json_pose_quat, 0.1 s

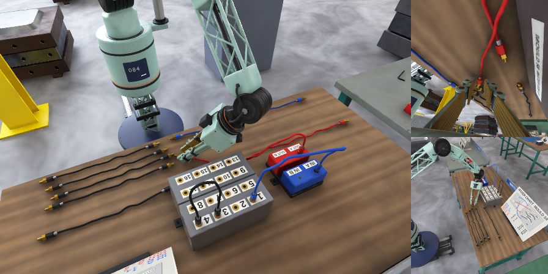R 810 28 34, -38 -51 -77, 80 -60 0, 30. Base. Camera 1355 -116 721, -63 26 -73, 41 91 -3
{"arm": {"position": [0.810, 0.028, 0.034], "rotation": [0.149, 0.843, 0.420, -0.302], "gripper": 0.030}, "base": [0.000, 0.000, 0.000]}

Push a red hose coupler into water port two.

{"arm": {"position": [0.809, 0.027, 0.031], "rotation": [0.149, 0.843, 0.420, -0.300]}}
